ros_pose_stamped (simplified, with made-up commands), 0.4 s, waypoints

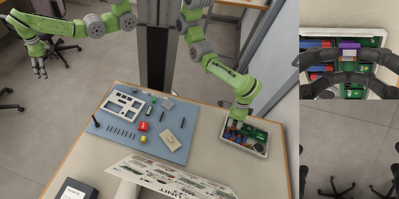R 335 -521 947, 0 0 -100, 99 11 0, 126, tips 18 -74 147, 18 74 147, -18 74 147, -18 -74 147. L 448 456 839, 5 17 -98, -95 31 0, 22, tips 19 19 131, 18 -19 131, -18 -6 130, -18 6 129. Base. Camera 922 140 1579, -59 -12 -80, -19 98 0
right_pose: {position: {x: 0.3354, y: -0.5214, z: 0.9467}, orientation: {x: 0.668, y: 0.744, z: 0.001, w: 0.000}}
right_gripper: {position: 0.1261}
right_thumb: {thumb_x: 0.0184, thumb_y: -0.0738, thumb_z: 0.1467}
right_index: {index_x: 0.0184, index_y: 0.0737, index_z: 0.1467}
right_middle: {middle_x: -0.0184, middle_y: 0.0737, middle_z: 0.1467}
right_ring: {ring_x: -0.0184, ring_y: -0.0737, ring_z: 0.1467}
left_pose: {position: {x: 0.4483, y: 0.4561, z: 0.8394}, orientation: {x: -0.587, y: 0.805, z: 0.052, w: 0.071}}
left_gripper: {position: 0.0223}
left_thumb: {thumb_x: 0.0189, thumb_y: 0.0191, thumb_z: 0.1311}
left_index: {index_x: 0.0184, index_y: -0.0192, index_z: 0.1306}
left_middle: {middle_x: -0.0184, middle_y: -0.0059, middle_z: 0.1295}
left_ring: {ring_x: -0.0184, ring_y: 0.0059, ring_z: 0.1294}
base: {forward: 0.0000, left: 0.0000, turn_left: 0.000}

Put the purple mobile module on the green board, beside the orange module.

right_pose: {position: {x: 0.3353, y: -0.5212, z: 0.9468}, orientation: {x: 0.668, y: 0.744, z: 0.001, w: 0.001}}
right_middle: {middle_x: -0.0184, middle_y: 0.0736, middle_z: 0.1467}
left_pose: {position: {x: 0.4506, y: 0.4549, z: 0.8316}, orientation: {x: -0.587, y: 0.804, z: 0.052, w: 0.071}}
left_gripper: {position: 0.0074}
left_thumb: {thumb_x: 0.0188, thumb_y: 0.0129, thumb_z: 0.1278}
left_index: {index_x: 0.0184, index_y: -0.0093, index_z: 0.1251}
left_middle: {middle_x: -0.0184, middle_y: 0.0010, middle_z: 0.1256}
left_ring: {ring_x: -0.0184, ring_y: 0.0001, ring_z: 0.1263}
base: {forward: 0.0000, left: -0.0001, turn_left: 0.000}
